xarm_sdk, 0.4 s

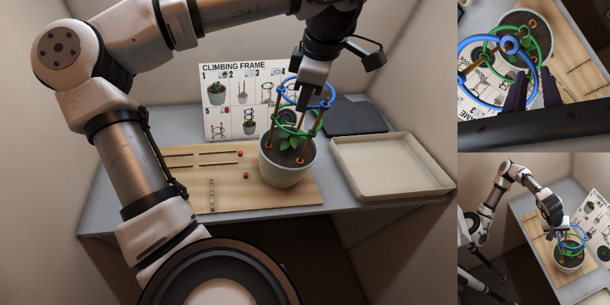R 602 -207 1170, 11 -6 -99, -87 48 -13, 20. Camera 245 -7 1462, 62 -6 -78, -10 -100 0
arm.set_servo_cartesian([602.3, -207.4, 1170.3, -172.8, 0.1, -119.0])
arm.set_gripper_position(158)

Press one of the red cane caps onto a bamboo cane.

arm.set_servo_cartesian([604.3, -191.0, 1194.4, -173.1, -1.2, -117.0])
